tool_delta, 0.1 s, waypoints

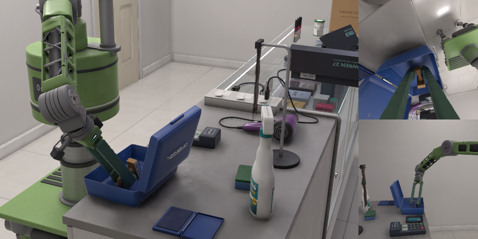R -153 674 1265, 39 82 42, -74 0 67, 26. Camera 707, 0 37 93, 100 -1 0

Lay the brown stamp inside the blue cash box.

R500500499500500500517
